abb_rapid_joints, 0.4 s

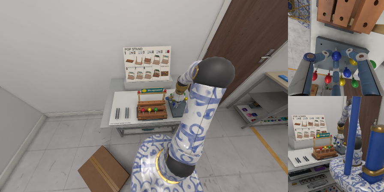R joints 20 24 2 115 -4 40 0, 448 -136 97, 0 -3 -100, 97 -26 0, 26, tips 0 -20 146, 19 11 147, -18 11 147. Torso joints 518. Base. Camera 17 146 738, 64 -4 -77, -7 -100 0
MoveAbsJ [20.2,24.2,2.5,115.1,-4.5,40.4,0.5], vmax, fine, tool0;
g_MoveTo 25.8;
Set_thumb [0.0,-19.8,146.5];
Set_index [19.1,11.1,146.6];
Set_middle [-18.0,10.5,147.0];
Set_torso [518.1];
Set_base [0.0,0.0,0.0];

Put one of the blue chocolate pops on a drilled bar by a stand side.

MoveAbsJ [20.2,23.7,2.5,115.0,-4.4,41.0,0.4], vmax, fine, tool0;
g_MoveTo 7.9;
Set_thumb [0.0,-9.4,142.1];
Set_index [5.3,2.7,139.4];
Set_middle [-3.3,1.9,139.0];
Set_base [0.1,0.0,0.0];
